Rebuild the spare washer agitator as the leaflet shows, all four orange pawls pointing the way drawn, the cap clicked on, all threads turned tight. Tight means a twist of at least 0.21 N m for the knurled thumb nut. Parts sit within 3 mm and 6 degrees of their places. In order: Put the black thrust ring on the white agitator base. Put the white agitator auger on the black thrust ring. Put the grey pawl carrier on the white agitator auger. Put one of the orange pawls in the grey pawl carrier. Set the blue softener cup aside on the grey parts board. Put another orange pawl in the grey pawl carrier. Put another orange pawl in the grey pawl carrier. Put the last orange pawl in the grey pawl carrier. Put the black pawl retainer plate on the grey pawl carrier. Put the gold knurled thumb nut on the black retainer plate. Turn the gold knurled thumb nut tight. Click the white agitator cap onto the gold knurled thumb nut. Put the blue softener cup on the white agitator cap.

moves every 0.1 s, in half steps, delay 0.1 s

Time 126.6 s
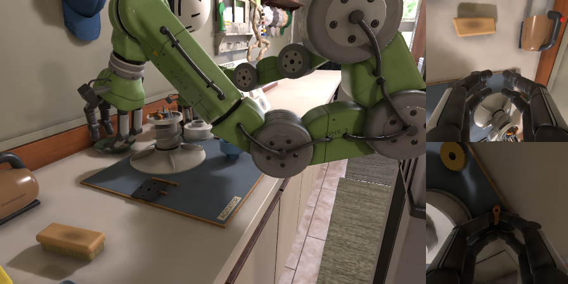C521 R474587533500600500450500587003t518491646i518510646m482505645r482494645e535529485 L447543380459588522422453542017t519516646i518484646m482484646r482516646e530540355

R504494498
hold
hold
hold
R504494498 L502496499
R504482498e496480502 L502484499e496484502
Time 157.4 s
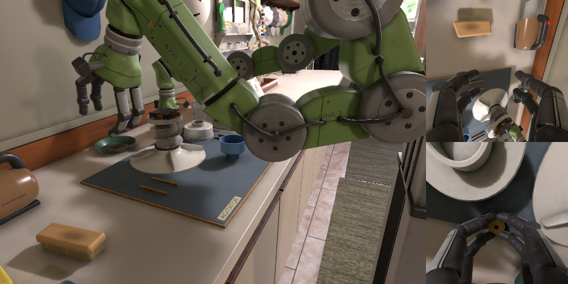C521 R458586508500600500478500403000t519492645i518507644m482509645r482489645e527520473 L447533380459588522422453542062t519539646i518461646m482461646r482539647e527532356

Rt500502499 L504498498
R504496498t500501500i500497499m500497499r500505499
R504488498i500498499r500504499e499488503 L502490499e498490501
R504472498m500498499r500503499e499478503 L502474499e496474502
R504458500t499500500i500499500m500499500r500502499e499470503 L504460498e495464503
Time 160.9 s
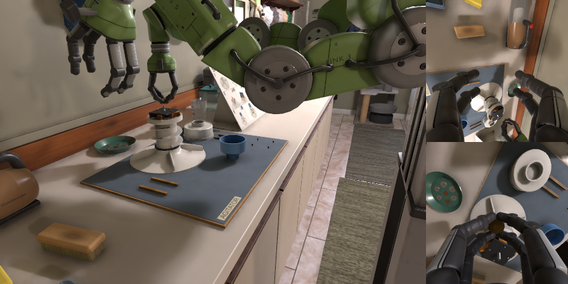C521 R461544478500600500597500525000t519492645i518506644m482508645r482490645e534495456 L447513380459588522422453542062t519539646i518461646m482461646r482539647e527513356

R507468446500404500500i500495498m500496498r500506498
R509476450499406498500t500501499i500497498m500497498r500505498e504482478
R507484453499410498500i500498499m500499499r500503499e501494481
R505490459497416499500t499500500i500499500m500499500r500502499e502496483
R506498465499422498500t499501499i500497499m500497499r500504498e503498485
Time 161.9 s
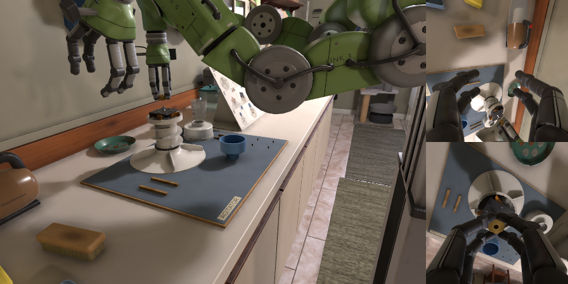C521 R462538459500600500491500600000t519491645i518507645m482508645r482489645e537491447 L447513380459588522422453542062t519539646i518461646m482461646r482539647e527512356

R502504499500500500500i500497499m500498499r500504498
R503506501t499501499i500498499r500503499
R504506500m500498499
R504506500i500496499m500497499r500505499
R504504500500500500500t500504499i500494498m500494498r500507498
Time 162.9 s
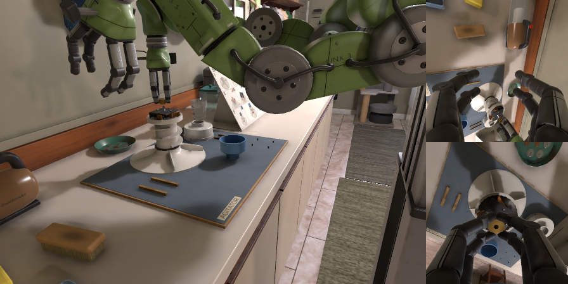C521 R462541459500600500490500600000t519491645i518507645m482508645r482489645e537493447 L447513380459588522422453542062t519539646i518461646m482461646r482539647e527513356

Ri500496498r500505498
R503500501i500497499m500497499r500504498
Rt500501499i500498499m500499499r500503499
Rt500500499i500499500r500502500
Rt500499500i500500499m500501500r500501500
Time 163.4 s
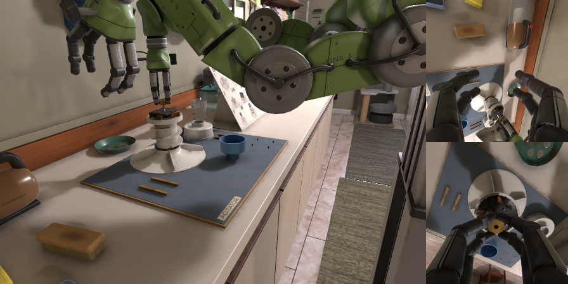C521 R462541459500600500490500600001t519491645i518507645m482509645r482489645e537493447 L447513380459588522422453542062t519539646i518461646m482461646r482539647e527513356

Rt500501500i500498499m500498500r500503499
Rt500504498i500494497m500494497r500508496
Rt500506498i500492497m500492497r500509496
Rt499504498i500493497m500493497
hold
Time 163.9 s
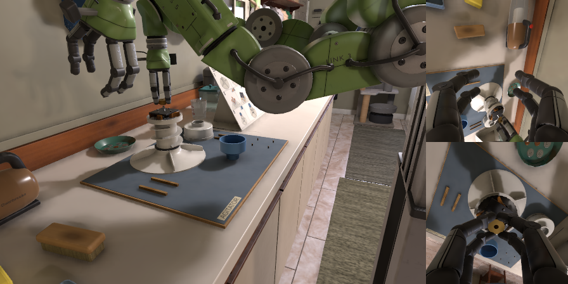C521 R462541459500600500490500600000t519492645i518507645m482508644r482490645e537493447 L447513380459588522422453542062t519539646i518461646m482461646r482539647e527513356

Rr500507498
Rt500503499i500494498m500495498
hold
Ri500495498r500506497
R504500503t499502499i500496498m500496498
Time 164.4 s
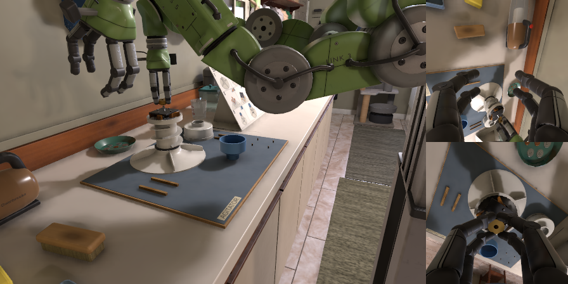C521 R462541459500600500490500600000t519491645i518507645m482508645r482490646e537493447 L447513380459588522422453542062t519539646i518461646m482461646r482539647e527513356

R503504505t499501500i500497499m500498499r500504498
R504508503i500498499r500503499
R503508501i500497499
R503510501i500498499
R503508501t500501499m500498499r500503499
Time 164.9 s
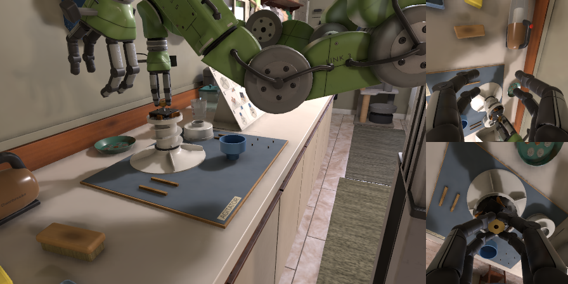C521 R462543460500600500490500600001t519491645i518507645m482509645r482489645e537494448 L447513380459588522422453542062t519539646i518461646m482461646r482539647e527512356

R503508501i500499500m500499500r500502499
R503508501t499500500
R503506501t499501500i500497499m500498500r500503499
Rt500502499i500496498m500496498r500505498
R503498501
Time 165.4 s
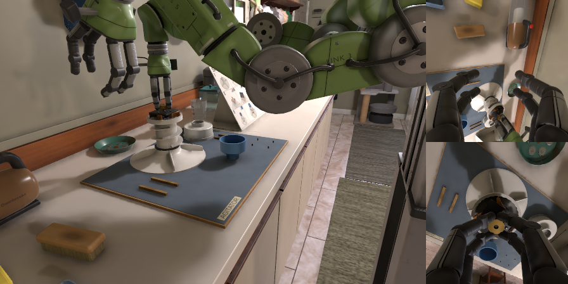C521 R462545460500600500490500600001t519491645i518507645m482509645r482489645e538495448 L447513380459588522422453542062t519539646i518461646m482461646r482539647e527512356

hold
Rm500497499
hold
hold
hold
R502500499501544502500t499504498i500493497m500494497r500508497
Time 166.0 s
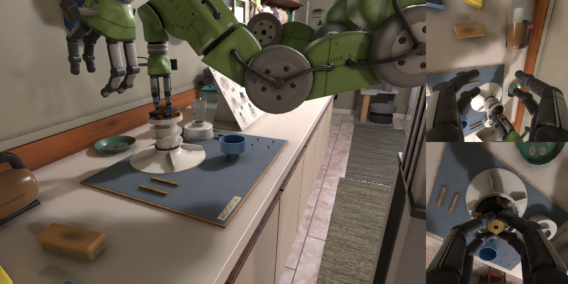C521 R462545460500600500490500600000t519491645i518507645m482509645r482489645e538495448 L447513380459588522422453542062t519539646i518461646m482461646r482539647e527513356

R502500499501590502500t499507497i500489495m500489495r500512495
R502500499500608500500i500489495r500513495
R500500500500610500500t500508497i500489495m500488495
R501498502500610500500t500507497m500489495r500511495
R501498502500610500500t500505498i500490496m500490496r500510496
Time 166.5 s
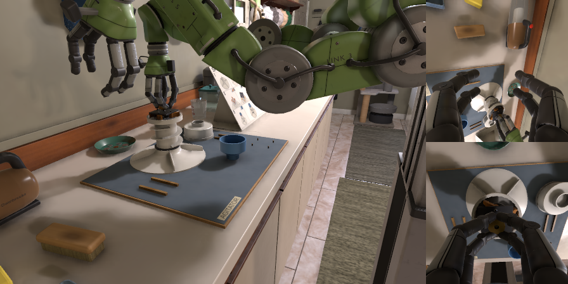C521 R463545459500600500567500574000t519493644i518506644m482508645r482491645e537501448 L447513380459588522422453542062t519539646i518461646m482461646r482539647e527513356

R501498502500610500500t499504498i500492496m500492496r500508496
R501498502501610502500t499503499i500493497m500493497r500507497
R501500502503610501500t499502499i500494497m500494497r500506497
R501500502500610500500m500494498r500505498e492508502
R501500502500610500500t500502499i500494498
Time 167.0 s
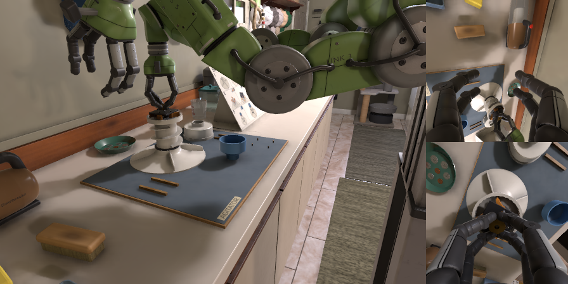C521 R463546459500600501598500482000t519492645i518507645m482509645r482491645e536505448 L447513380459588522422453542062t519539646i518461646m482461646r482539647e527512356

R501498502500610500500i500494497e495502503
R501500502500610500500t500503499i500493497m500492497e495498503
R501500502500610500500t500504499i500492497m500491497r500506498e496496502
R501498502500608500500e496498502
R501500502500610500500m500492497e496500502
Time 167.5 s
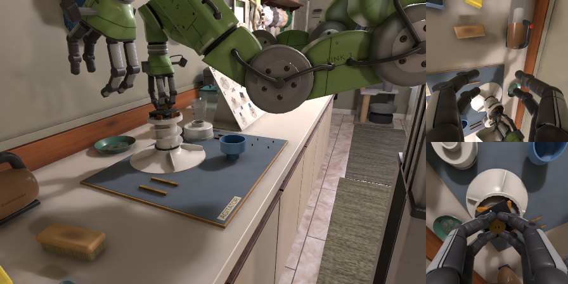C521 R463545459500600500536500407000t519493645i518508645m482509645r482491645e535505448 L447513380459588522422453542062t519539646i518461646m482461646r482539647e527512356

R499500503500610500500t499502499i500494498m500495498r500504498e496500502
R499500503500610500500t499500500i500496499m500497499r500502499e496498502
R501500502500610500500t499499500i500498499m500499499r500501500e496502502
R502500504500610500500i500499500m500499500r500500501e498504501
R502500504500608500500t499499500m500499500e498502501
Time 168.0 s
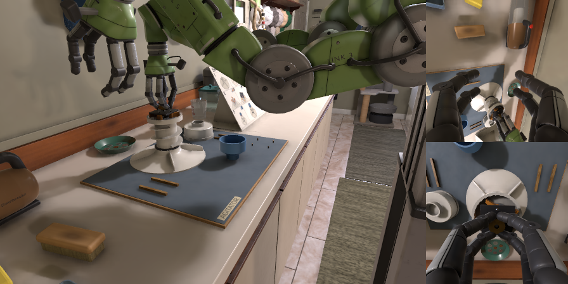C521 R462545459500600499439500421001t519491645i518507645m482509645r482490645e535506448 L447513380459588522422453542062t519539646i518461646m482461646r482539647e527513356

R502500504502610499500t500501500r500501499e500500500
R502500504502610499500r500502499e500500500
R502500504501610502500e500500500
R502500504501610502500t499501500r500501500e501500502
R504500503500610500500t499500500m500500499
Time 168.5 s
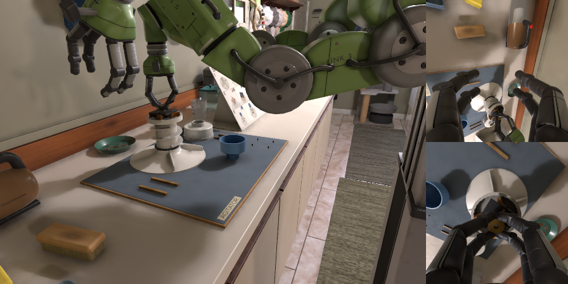C521 R462545459500600500401500511001t519490646i518507645m482509646r482489646e535506448 L447513380459588522422453542062t519539646i518461646m482461646r482539647e527512356

R504500503500610500500i500501500m500501500r500500499
R504502503500602500500r500499500
R503500501501564502500t500499500i500502500
Rt500501500i500499500m500499500r500502500
Rt500503499i500496499m500496499r500505499
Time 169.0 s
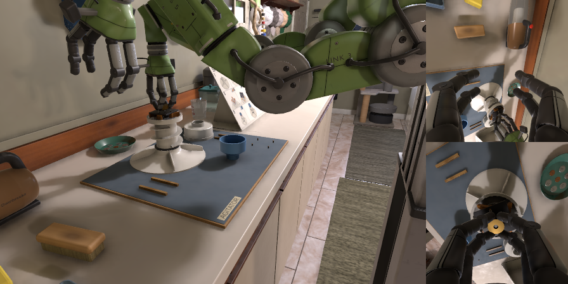C521 R462545460500600500438499579003t519489646i518508645m482510645r482488646e534509448 L447513380459588522422453542062t519539646i518461646m482461646r482539647e527512356

Rt499505498i500493497m500494497r500507497
Rt500503499i500495498m500496498r500505498
Rt500501500i500499500m500499500r500501500
R503500501t500499500i500501500m500502500r500499500
Rt500498500i500502500m500503500r500498500
Rt500497500i500503500m500503500r500497500
Rt500496500i500504500m500504500r500496500
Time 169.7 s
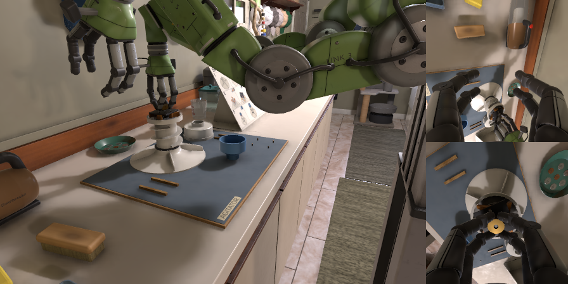C521 R462546460500600500438499578004t519489646i518509645m482511645r482488645e534509448 L447513380459588522422453542062t519539646i518461646m482461646r482539647e527512356

Rt500496500i500504500r500496500
Rr500496500
R504498500500494500500
R504496500500456500500r500499500
R503496501500414500500i500502501m500501501r500501501
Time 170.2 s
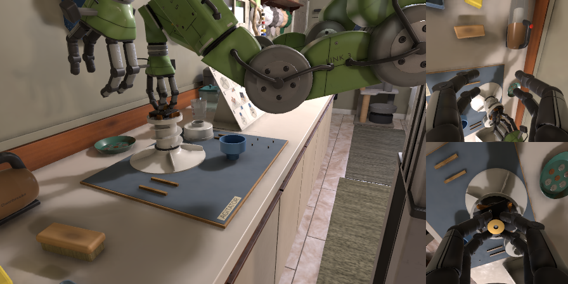C521 R462546460500600500428500569012t519485646i518513645m482514645r482483646e535509448 L447513380459588522422453542062t519539646i518461646m482461646r482539647e527512356

R503496501500394500500t499499501i500503501m500502501
R503496501500392500500m500502501r500501501
R503498501499392498500
R503498501499392498500
R502496499498392501500
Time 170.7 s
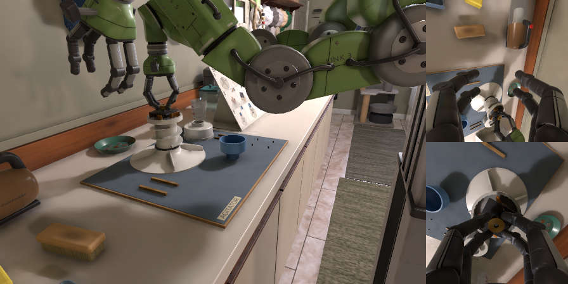C521 R462545460500600500403500477016t518484647i518515646m482516646r482484647e535504448 L447513380459588522422453542062t519539646i518461646m482461646r482539647e527512356

R504498500498392501500
R504498500500392500500
R503498501500392500500r500499500
R503498501500392500500
R503498501500392500500
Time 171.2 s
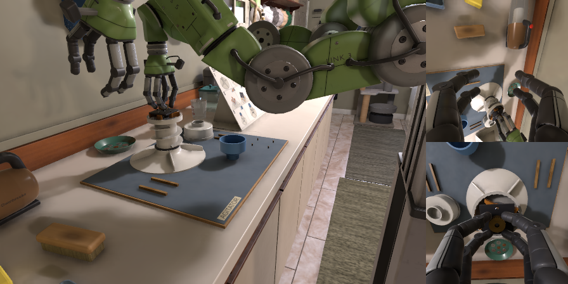C521 R462545460500600500468500405016t518484647i518516646m482516646r482484647e537499448 L447513380459588522422453542062t519539646i518461646m482461646r482539647e527512356

R504498500500392500500
R504498500500392500500
R503500501500392500500
R502498499498390501500
R503496501498390501500e500494500
